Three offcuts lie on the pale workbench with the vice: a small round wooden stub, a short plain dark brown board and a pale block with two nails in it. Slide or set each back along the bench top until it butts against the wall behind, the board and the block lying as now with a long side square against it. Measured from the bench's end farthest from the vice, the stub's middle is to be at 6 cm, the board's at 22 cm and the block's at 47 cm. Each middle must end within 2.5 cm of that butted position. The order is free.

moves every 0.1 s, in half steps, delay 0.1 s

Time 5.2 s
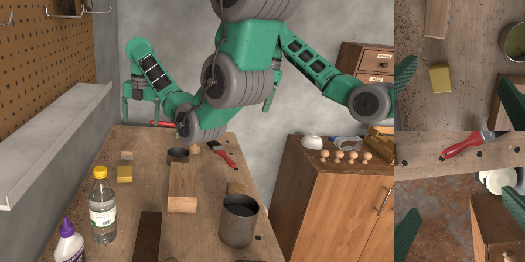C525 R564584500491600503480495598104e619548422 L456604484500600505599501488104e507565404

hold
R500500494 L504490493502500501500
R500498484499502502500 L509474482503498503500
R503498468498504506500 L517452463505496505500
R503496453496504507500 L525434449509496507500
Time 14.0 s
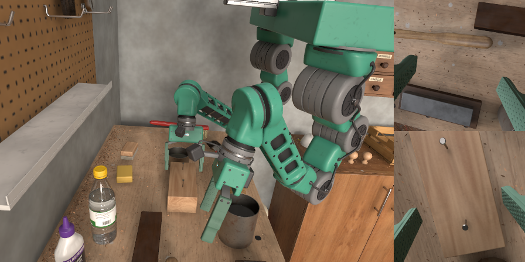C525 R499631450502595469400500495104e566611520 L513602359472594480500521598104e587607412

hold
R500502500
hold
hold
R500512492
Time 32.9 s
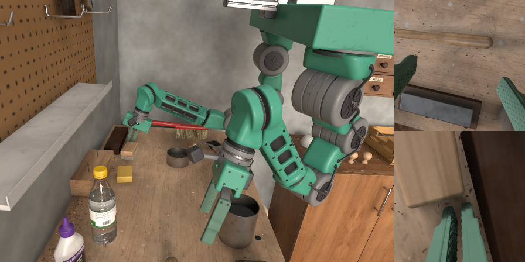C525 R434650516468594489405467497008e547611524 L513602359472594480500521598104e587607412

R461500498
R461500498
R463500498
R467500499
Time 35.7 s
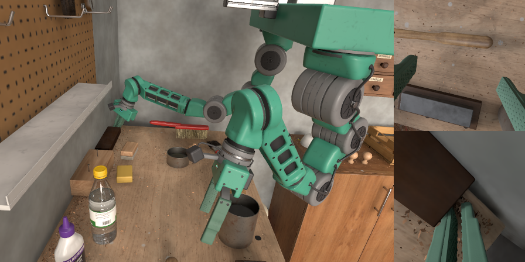C525 R411650550461592498418467546008e528603533 L513602359472594480500521598104e587607412

R500500471
R500500484
hold
hold
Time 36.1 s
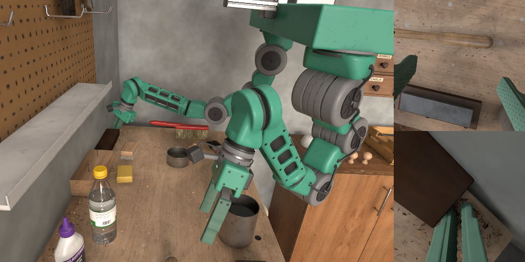C525 R411650546461592498418467546008e528604532 L513602359472594480500521598104e587607412

hold
R510484507
R523468513498502501500
R539446511495514503500
R552436500491526504540
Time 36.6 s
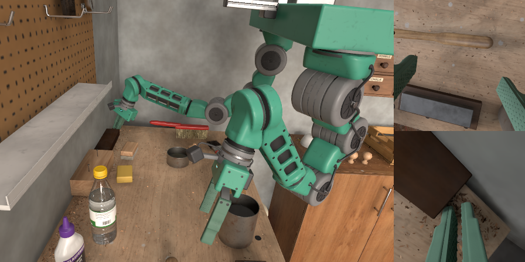C525 R414645548461592497418466547008e532605532 L513602359472594480500521598104e587607412

R567438481490534506540
R582456467488536505540
R594472453488536505540
R598482446488536507540
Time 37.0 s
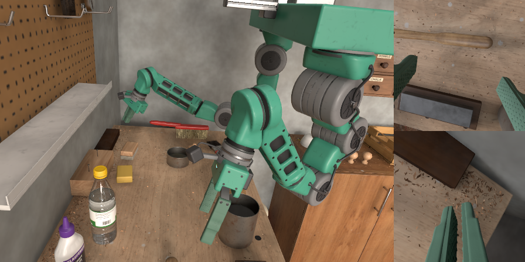C525 R427635544457590500431467565011e542609529 L513602359472594480500521598104e587607412

R599488444488538507540
R600488445486538504540
R598488446486538504538
R599488444486536504500
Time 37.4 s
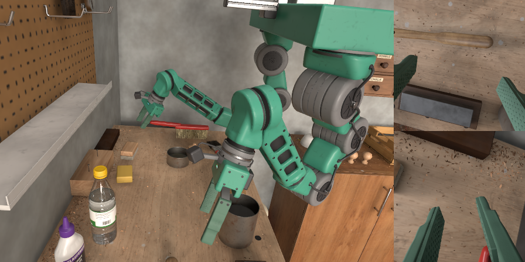C525 R449631532453588505455471585049e568614524 L513602359472594480500521598104e587607412

R600490445488534505500
R600488447490532506500
R601488449490532506500
R603490452488530505500
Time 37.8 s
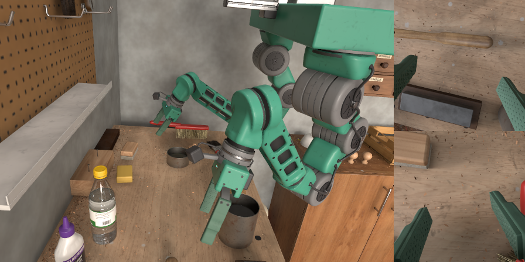C525 R470628521450586510478477595074e588614527 L513602359472594480500521598104e587607412

R604494456488532505500
R602498462488536505500
R595502472488538505500
R588504483486536504500
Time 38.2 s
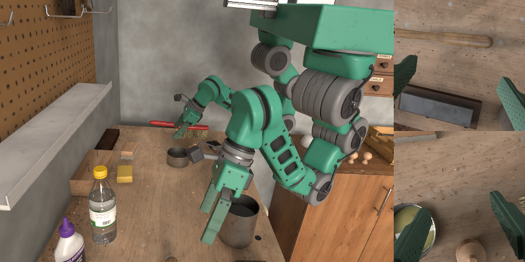C525 R490626512449585515502484599074e604609539 L513602359472594480500521598104e587607412

R580510495486534504500
R573516508488534505500
R555530517488536505500
R533540524488536505500
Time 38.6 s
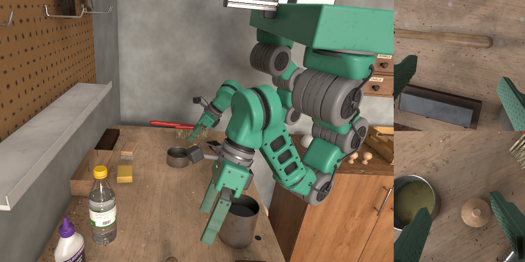C525 R506629512450584520527494596074e613602553 L513602359472594480500521598104e587607412

R504540522491528504500
R486534519495520503500
R485520510497510503500
hold
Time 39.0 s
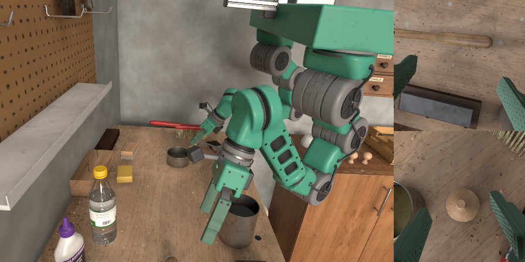C525 R507636516451584524545500589074e615602552 L513602359472594480500521598104e587607412

R499500502500500500500
hold
hold
R500512500
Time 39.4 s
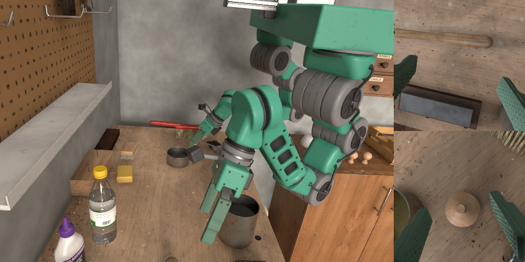C525 R506636517451584524545501589074e615602552 L513602359472594480500521598104e587607412

R498526499
R496538501
R494544500500500500476
R495542503
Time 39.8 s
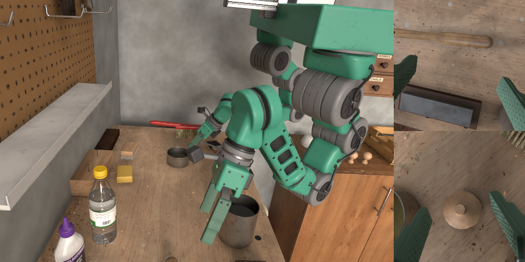C525 R506642517451584524545501589074e616602552 L513602359472594480500521598104e587607412

R498530501
R500516500
hold
hold
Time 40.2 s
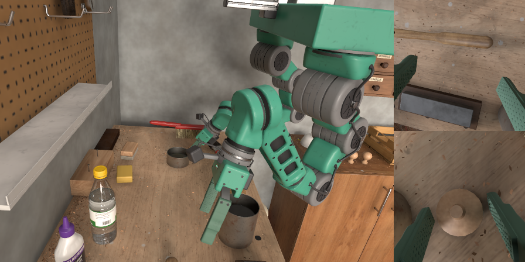C525 R505648517451584524545500589059e616603551 L513602359472594480500521598104e587607412

R500500500500500500488
hold
hold
hold
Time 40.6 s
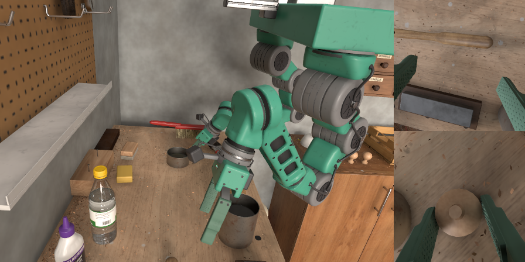C525 R505648517451584524545500589051e616603551 L513602359472594480500521598104e587607412

R498496499
R498480499
R498462501
R492440506
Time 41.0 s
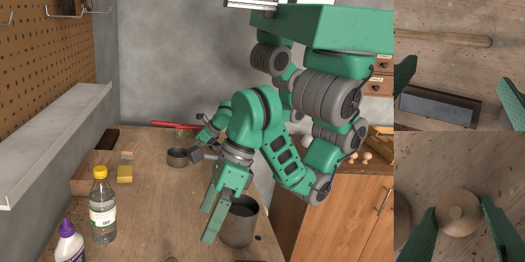C525 R505645517451584524545500589051e616603551 L513602359472594480500521598104e587607412

R485430510
R475442514
R473470515
R480488511
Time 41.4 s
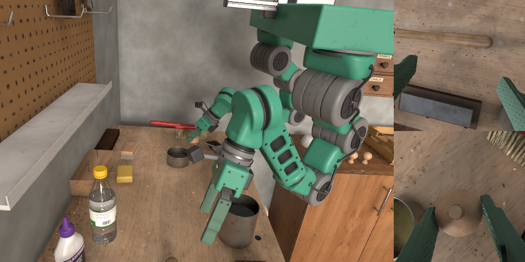C525 R502633519451584524545501589051e614605544 L513602359472594480500521598104e587607412

hold
hold
hold
hold
R480498505500498500500
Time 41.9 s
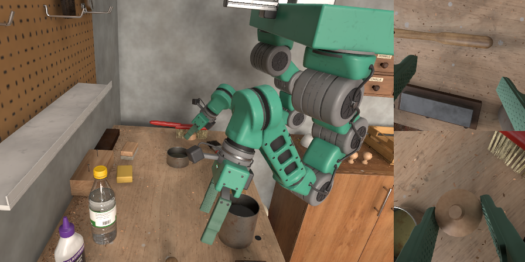C525 R500632520451584524545500589051e613606543 L513602359472594480500521598104e587607412

R457494511500496500500
R426490519500492500500
R406486526500490500500
R392484530499488502500
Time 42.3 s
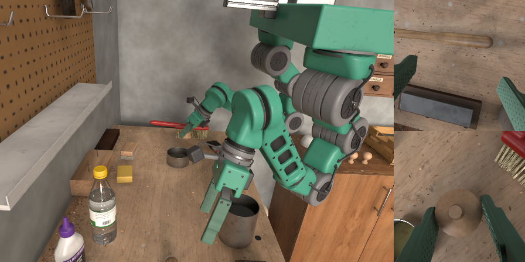C525 R489631523451584522541500591051e603612532 L513602359472594480500521598104e587607412

R388482531499488502500
R389482532499488502500
R389482532501488502500
R389486532502488501500
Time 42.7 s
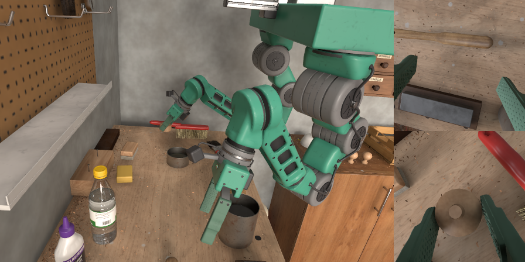C525 R470629529449584518535501594051e587616526 L513602359472594480500521598104e587607412

R389488533500488500500
R390490536499488502500
R393496541499488502500
R398508546500488500500
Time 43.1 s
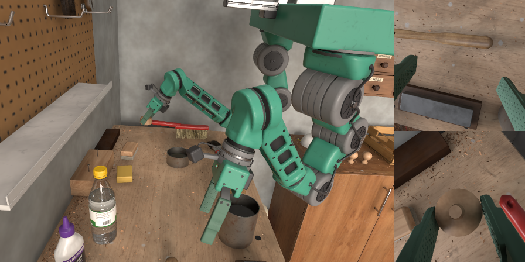C525 R444626537447584513525501597051e559616525 L513602359472594480500521598104e587607412

R402518554500486500500
R416536564499484502500
R431552568501484502500
R445562557501488502500
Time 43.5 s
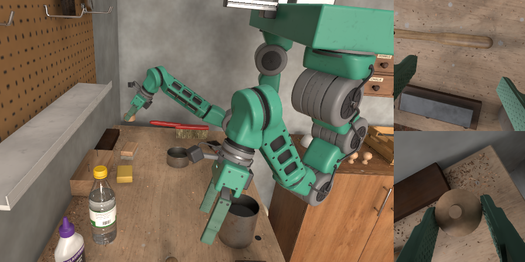C525 R425631549447584508515501599051e545613530 L513602359472594480500521598104e587607412

R449560540499492502500
R451558520
R453552506
R461540498
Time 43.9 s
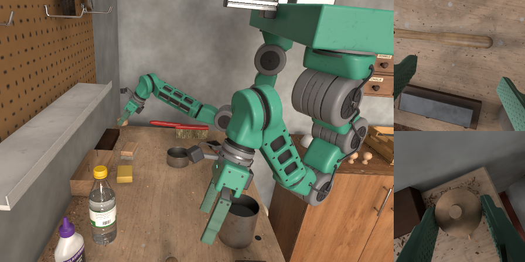C525 R416641557446584505510501599051e539612532 L513602359472594480500521598104e587607412

R471524494
R479512494
R482508497500500500512
R488504499
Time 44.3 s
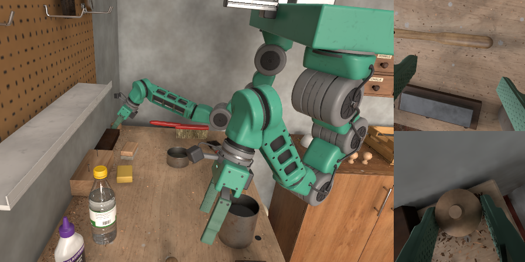C525 R409647556446584505511501599051e534610533 L513602359472594480500521598104e587607412

hold
hold
hold
hold
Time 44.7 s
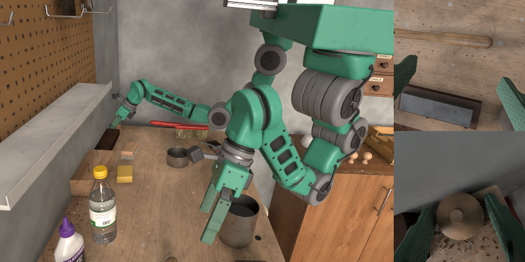C525 R407647556446584505510501599063e533609533 L513602359472594480500521598104e587607412

hold
hold
R511486499
R526468497
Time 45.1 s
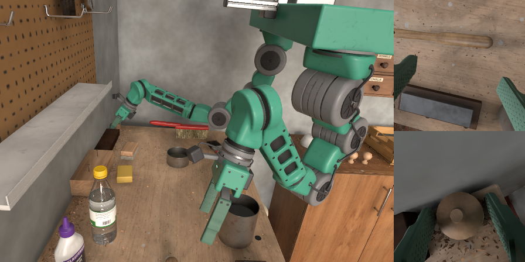C525 R408647556446584505511501599063e533609533 L513602359472594480500521598104e587607412

R545444496501500498500
R559430496502500494527
R570420495502500486500
R574420494500500477500
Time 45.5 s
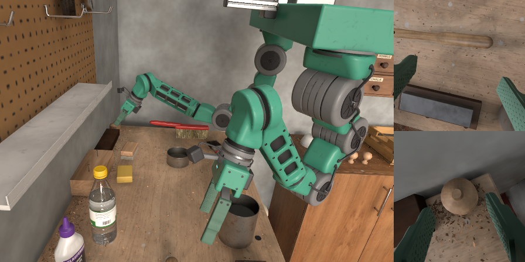C525 R416637555447584506511500599063e538611532 L513602359472594480500521598104e587607412

R577424492501500473500
R577430490501502475500
R563448491502502480500
R543466493500500485500
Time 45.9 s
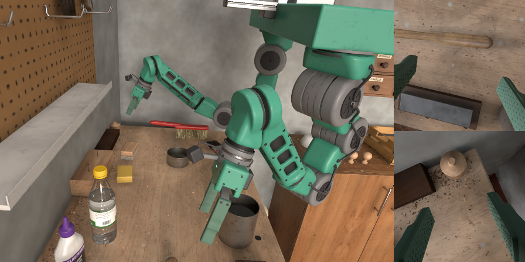C525 R433620554461592507511497599076e539607531 L513602359472594480500521598104e587607412

R522484496
hold
hold
R498500499501500498500
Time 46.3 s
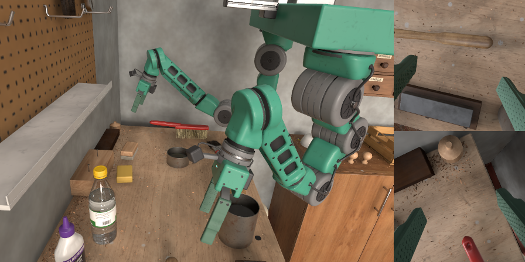C525 R438617553466594507511497599090e539606531 L513602359472594480500521598104e587607412

hold
hold
R502500501
hold
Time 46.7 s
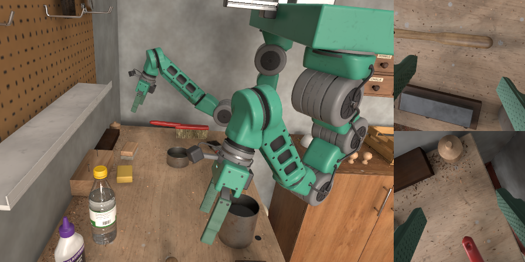C525 R437617553466594507511497599090e539605531 L513602359472594480500521598104e587607412

hold
hold
hold
hold
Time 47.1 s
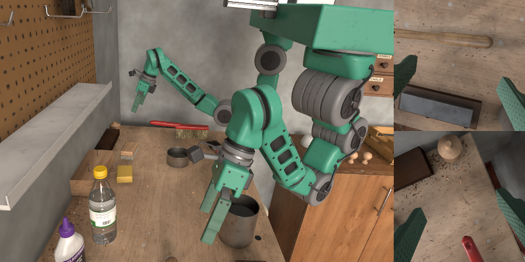C525 R438617553466594507511497599090e539605532 L513602359472594480500521598104e587607412

hold
hold
hold
hold
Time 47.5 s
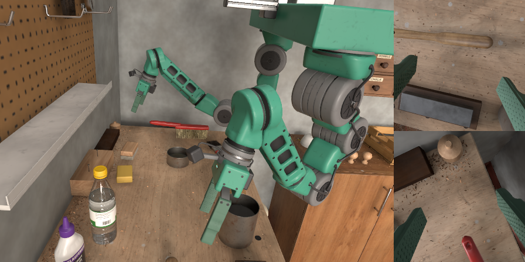C525 R438617553466594507511497599090e539605532 L513602359472594480500521598104e587607412

done
